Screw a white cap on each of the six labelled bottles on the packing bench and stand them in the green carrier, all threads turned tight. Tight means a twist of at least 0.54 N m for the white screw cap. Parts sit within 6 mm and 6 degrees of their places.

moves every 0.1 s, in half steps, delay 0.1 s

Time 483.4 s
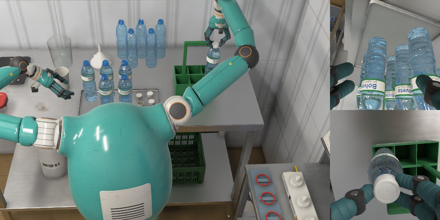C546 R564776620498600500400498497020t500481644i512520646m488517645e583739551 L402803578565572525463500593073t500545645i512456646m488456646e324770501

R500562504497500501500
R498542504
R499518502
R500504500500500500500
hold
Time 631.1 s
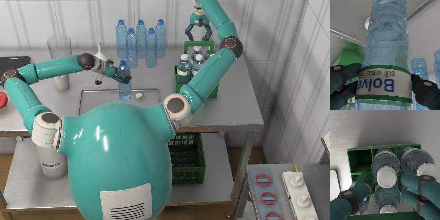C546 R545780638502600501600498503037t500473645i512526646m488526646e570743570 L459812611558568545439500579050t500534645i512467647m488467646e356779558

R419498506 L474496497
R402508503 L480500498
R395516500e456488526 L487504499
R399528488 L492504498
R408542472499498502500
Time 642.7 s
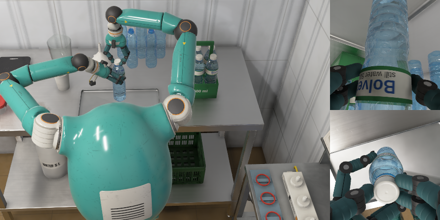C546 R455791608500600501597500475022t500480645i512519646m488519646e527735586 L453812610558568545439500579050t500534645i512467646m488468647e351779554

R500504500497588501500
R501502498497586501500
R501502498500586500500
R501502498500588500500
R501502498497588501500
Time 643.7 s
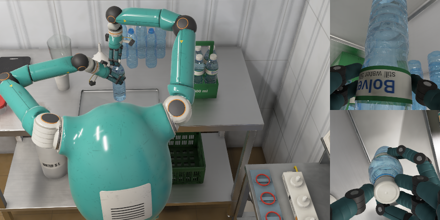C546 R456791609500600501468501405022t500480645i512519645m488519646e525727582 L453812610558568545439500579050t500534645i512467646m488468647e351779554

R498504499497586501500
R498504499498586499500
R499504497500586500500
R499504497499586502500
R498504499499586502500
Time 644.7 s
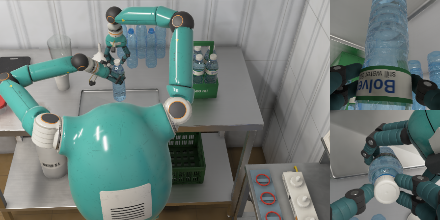C546 R456791608500600501400500504022t500480645i512519646m488519646e522720576 L453812610558568545439500579050t500534645i512467646m488468646e351779554

Rt500509497i500494499m500493498
R498502499500498500500t500499500i500500501m500500501
R496502498t500498500i500501500m500501500
R498502499498492499500t500498500i500503500m500503500
R498502499498458499500t500497500i500504500m500504500
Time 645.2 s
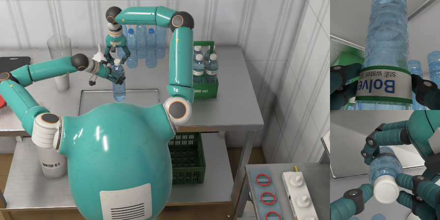C546 R456791608500600501400500504025t500478645i512520646m488520647e522720576 L453812610558568545439500579050t500534645i512467646m488468647e351779554

R498502499500424500500t500496500i500505500m500505500
R502500501500408500500t500495500m500504500
R502500501500406500500t500497500
R499500502500406500500t500499500
R500500500500404500500
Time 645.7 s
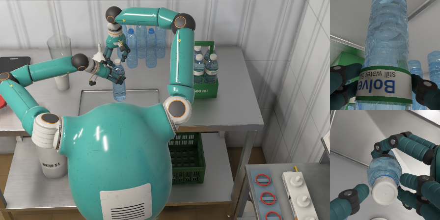C546 R456791608500600500418500442036t500472645i512525646m488526647e524725580 L453812610558568545439500579050t500534645i512467646m488468647e351779554

R500500500501404498500i500501500
R500502500503406499500e504514509
R500502500500406500500
R500500500500404500500
R500502500501404498500
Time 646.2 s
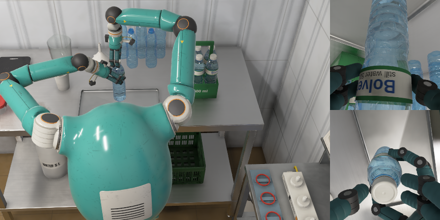C546 R456791608501600501495501400037t500472645i512526646m488526647e526730583 L453812610558568545439500579050t500534645i512467646m488468647e351779553

R500500500501406498500
R500500500500406500500
R500500500500412500500e505514507
R502500501500444500500
R500500500500480500500
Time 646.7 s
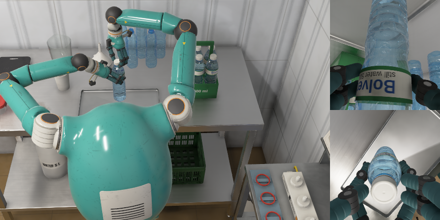C546 R456792608501600501574500432037t500472645i512526646m488526647e527735587 L453812610558568545439500579050t500534645i512467646m488468647e351779554

hold
hold
R498502499t500508500i500492500m500492500 Lt500468489i500526493m500525492
R496502500t500512500i500489500m500488500 Lt500459483i500533489m500532488
Rt500508500i500493500m500493500 Lt500458482i500534488m500533487
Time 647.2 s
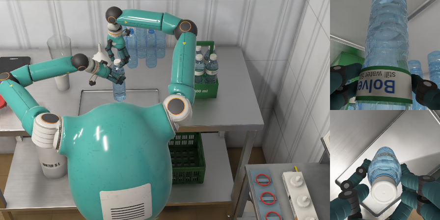C546 R455792608501600501579500439034t500474645i512525646m488525647e527736587 L453812610558568545439500579049t500534645i512467646m488468646e351779554

Rt500508497i500496498m500496498 Lt500458481i500535487m500534487
Rt500522489i500484493m500485493
R500500500500506500500t500535478i500473487m500473486
R500500500500542500500t500536477i500472486m500472486
R500498500500582500500t500537477i500468485m500470485
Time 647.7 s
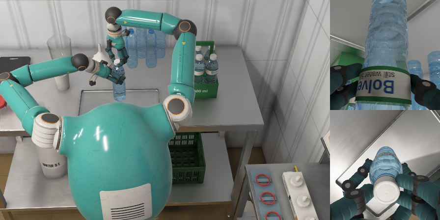C546 R455792608501600501578500438021t500481644i512520646m488518646e526736587 L453812610558568545439500579047t500532645i512468646m488468646e351779554

R499498502500600500500t500536478
R499498502502604501500e494474485
R499498502501604503500
R500498500499602502500
R501498503499602502500
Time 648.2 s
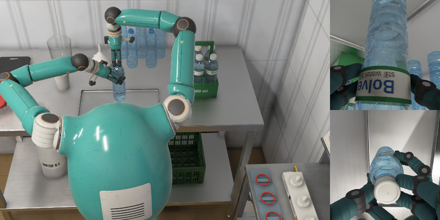C546 R455792609501600501501501400020t500482644i512520646m488518645e525731584 L453812610558568545439500579047t500532645i512468646m488468646e351779554

R501498503500598500500
R500498500502574501500e493478484
R500498500502546501500
R500498500500532500500
R501500503500528500500
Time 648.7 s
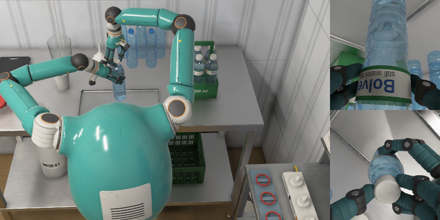C546 R455792609500600501433501426020t500482644i512520646m488518645e524726581 L453812610558568545439500579047t500533645i512468646m488469646e351779553

R499498502500528500500
R500498500500530500500
R500498500502530501500
R500498500502528501500
R500498500500522500500
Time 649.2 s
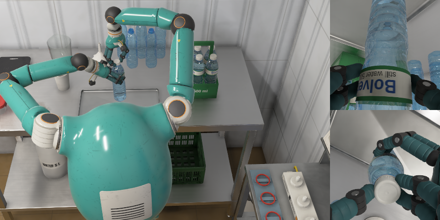C546 R455792609501600501416501446020t500482644i512520646m488518645e523724580 L453812610559568545439500580047t500533645i512468646m488469646e351779553

R499498502500516500500
R499500502500514500500
R500500500500514500500
R500498500500514500500
R500500500500514500500
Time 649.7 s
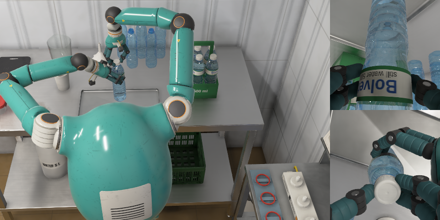C546 R455792609501600501409501458020t500482644i512519646m488518645e523724579 L453812610559568544440500580047t500533645i512469645m488469645e351779553

R500500500500500500500 L500500500500500500500
hold
hold
hold
hold
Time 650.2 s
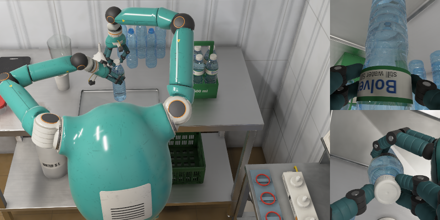C546 R455792609501600500409501458020t500482644i512520646m488518645e523724579 L453812610560568543441500581047t500533645i512469645m488469645e351779553

Lt500460483i500532490m500531490
Lt500479495i500516497m500516497
Lt500501500i500500501m500500501
Lt500501500i500499500m500499500
Lt500501500i500498500m500498500
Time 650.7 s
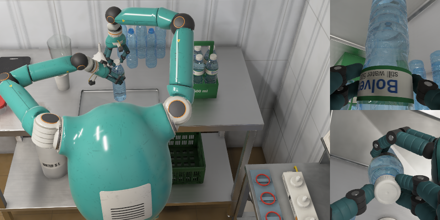C546 R455792609501600500409501459020t500482644i512520646m488518645e523724579 L453812610560568543441500581052t500536646i512467646m488468646e351779553

Lt500502499i500497499m500497499
Lt500507500i500492500m500491500
Lt500509499i500490500m500488500
Lt500507500i500492501m500492501
Lt500502500i500497500
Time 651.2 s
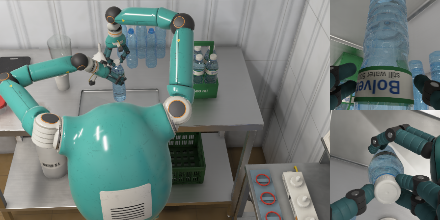C546 R455792609501600500408501460020t500482644i512520646m488518645e523724579 L453812610559568544440500580070t500544645i512457646m488457646e351779553

hold
Li500501500
hold
Rt500535479i500467484m500470486
hold
L493496496
L483492489
L470484479
L457478470
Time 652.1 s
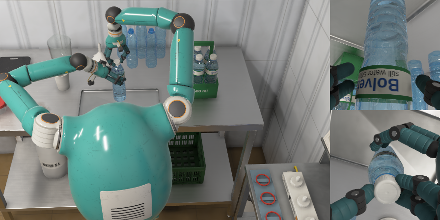C546 R455792609500600500408501460020t500482644i512520646m488518646e523724579 L451811609559568544440500580072t500545645i512456646m488456647e349779552

R500492500500492500500 L450474466
R502480501500480500500 L450474463
R504464500502466501500 L457478470
R507450499502454501500 L470484479
R519446499500444500500 L486492488
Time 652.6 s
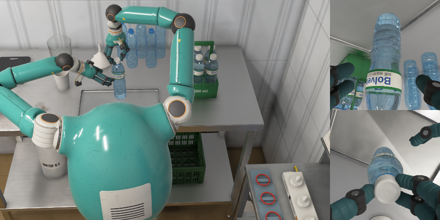C546 R456789609500600500415500447020t500482644i512520646m488518646e524724579 L439805600559567544440500580072t500545645i512456646m488456647e339774540

R534454500500436500500 L496498495e497490494
R552462506500430500500
R566466509500422500500
R574468515500414500500
R577470526501408498500e550514496
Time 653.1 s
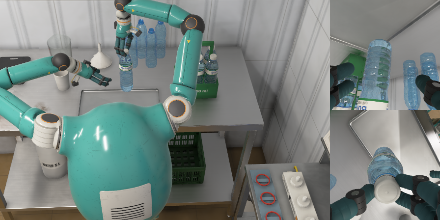C546 R467777610500600500462500407020t500482644i512520646m488518646e534725578 L437804599559567544440501580072t500545645i512456646m488456647e337772538

R575472541501404498500
R571474553500402500500
R570476559500402500500
R570476559503402499500
R568476558503402499500
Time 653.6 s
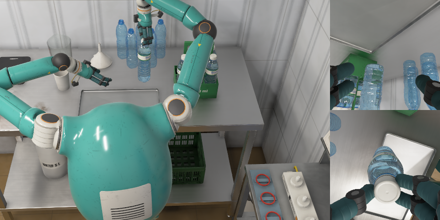C546 R487770622499600499549500413020t500482644i512520646m488518646e545731579 L437804599559567544440501580072t500545645i512456646m488456647e337772538

R568478555503404499500e503512506
R570480555502408501500e502510505
R577480551500410500500e501510503
R584486542501428498500e506502497
R589490521503456499500e527494483
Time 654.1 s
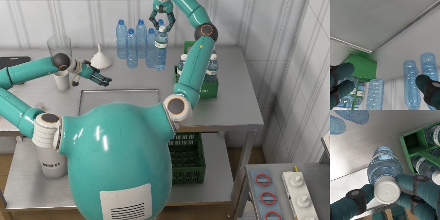C546 R507765637499600499598501482020t500482644i512520646m488518646e547735581 L437804599559567544440501580072t500545645i512456646m488456647e337772538

R585498503503480499500e541498479
R571504496e540504481
R554502493
R535502494
R519500494t500535480i500467483m500470485
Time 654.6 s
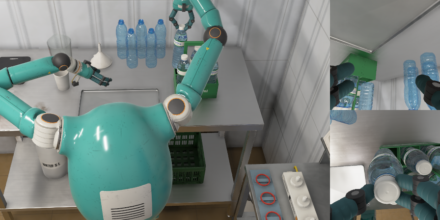C546 R527765640500600500600500503020t500482644i512520646m488518646e556736577 L437804599559567544440501580072t500545645i512456646m488456647e337772538

R506498497
hold
hold
hold
hold
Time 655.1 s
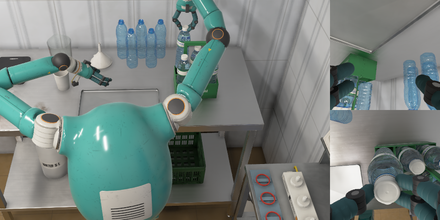C546 R530766639500600500600500503020t500482644i512520646m488518646e558736576 L437804599559567544440501580072t500545645i512456646m488456647e337772538

hold
hold
hold
hold
hold
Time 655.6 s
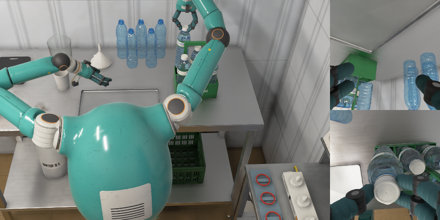C546 R530766639500600500600500503020t500482644i512520646m488518646e558736576 L437804599559567544440501580072t500545645i512456646m488456647e337772538

hold
R499500497498498499500
R497504496496498498500
R496508498497500496500
R498508499
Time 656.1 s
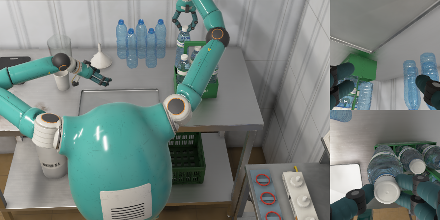C546 R530766639500600499600500504020t500482644i512520646m488518646e557736576 L437804599559567544440501580072t500545645i512456646m488456647e337772538

R498508499498500499500
R501508498
R500508500
R500506500
R498506499i500466482
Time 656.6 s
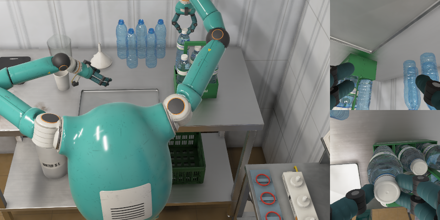C546 R530770639502600497600498503020t500482644i512520646m488518646e558737577 L437804599559567544440501580072t500545645i512456646m488456647e337772538

R499506497
R501504498
hold
hold
hold
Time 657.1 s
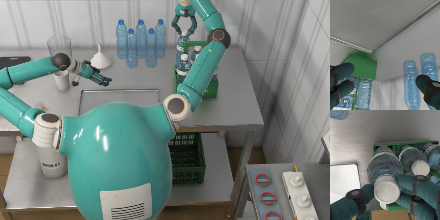C546 R530772639502600497600498503020t500482644i512520646m488518646e559738576 L437804599559567544440501580072t500545645i512456646m488456647e337772538

R498514499
R499534497
R501556498503502499500
R500568496504502500500
R501562494
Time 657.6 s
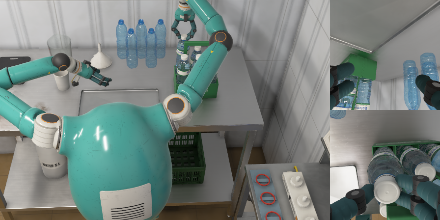C546 R530779638502600498600498503020t500482644i512520646m488518646e562741576 L437804599559567544440501580072t500545645i512456646m488456647e337772538

R501546494504500502500
R499530497
R498518499
R498508499
hold
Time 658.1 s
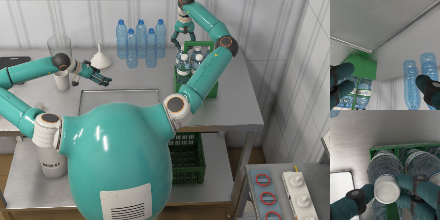C546 R530792637501600500600499503020t500482644i512520646m488518646e567745574 L437804599559567544440501580072t500545645i512456646m488456647e337772538

hold
hold
R500498500
hold
hold
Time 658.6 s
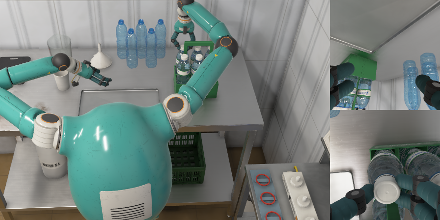C546 R529792637501600500600499503020t500481644i512520646m488518646e567745574 L437804599559567544440501580072t500545645i512456646m488456647e337772538

hold
hold
hold
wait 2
Rt500533482i500468483m500471486
R500502500t500517494i500483494m500485495
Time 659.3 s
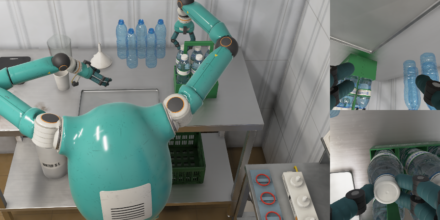C546 R529792637501600500600499503020t500481644i512520646m488518646e567745574 L437804599559567544440501580072t500545645i512456646m488456647e337772538

Rt500499500i500500501m500500501
R502504501t500499500i500502500m500502500
R502504501t500498500i500503500m500503500
Rt500498499i500504499m500504499
Rt500493500i500507500m500509500
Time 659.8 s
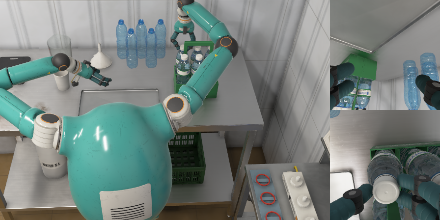C546 R529792637501600500600499503027t500478645i512522646m488520646e567745574 L437804599559567544440501580072t500545645i512456646m488456647e337772538

Rt500492500m500508500
Rt500492501m500506501
Rt500497501
hold
Rt500501500
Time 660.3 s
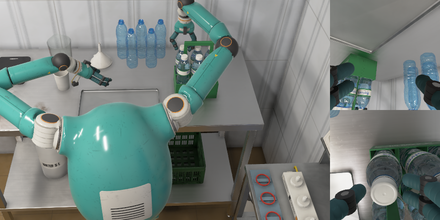C546 R530792637501600500600499503043t500469645i512528646m488529647e567746574 L437804599559567544440501580072t500545645i512456646m488456647e337772538

hold
hold
hold
R500488500
R501470503
R497450505
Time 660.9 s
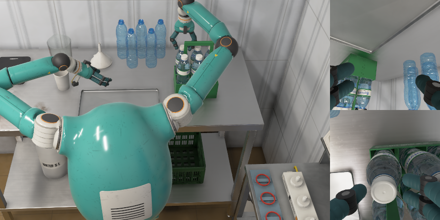C546 R530790638501600500600499503042t500470645i512528646m488529647e567745574 L437804599559567544440501580072t500545645i512456646m488456647e337772538

R494436506
R475430509503500499500
R443434512507500499500
R426444505521500503500
R429456493541500504500
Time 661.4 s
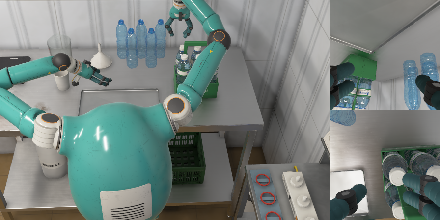C546 R521773640501600505600499503042t500470645i512528646m488529647e559740577 L437804599559567544440501580072t500545645i512456646m488456647e337772538

R444470481551502507500
R458478477552500508500e551490453
R469486481542500507500
R477492487529500505500
R487496495516498504500
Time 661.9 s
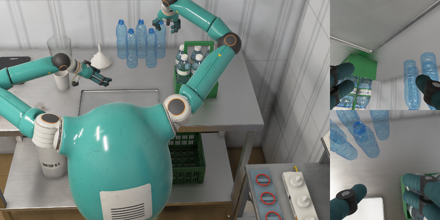C546 R508766636496589545600503503042t500470645i512528646m488529647e568736568 L437804599559567544440501580072t500545645i512456646m488456647e337772538

R496498498
R501500498502500501500
hold
hold
hold
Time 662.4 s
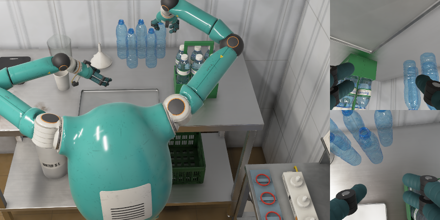C546 R507766636494586550600505504042t500470645i512528646m488529647e570737566 L437804599559567544440501580072t500545645i512456646m488456647e337772538

hold
hold
hold
hold
hold
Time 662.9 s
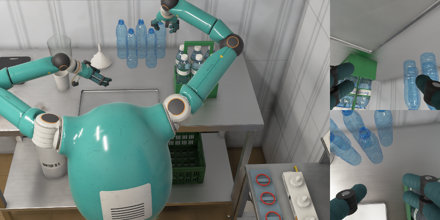C546 R507766636494586550600505504042t500470645i512528646m488529647e570737566 L437804599559567544440501580072t500545645i512456646m488456647e337772538

hold
hold
hold
hold
hold
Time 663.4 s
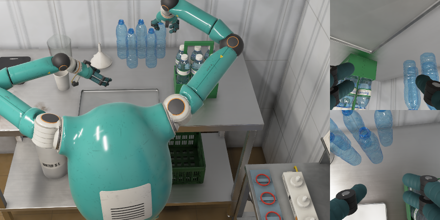C546 R507766636494586550600505504042t500470645i512528646m488529647e570737566 L437804599559567544440501580072t500545645i512456646m488456647e337772538

done
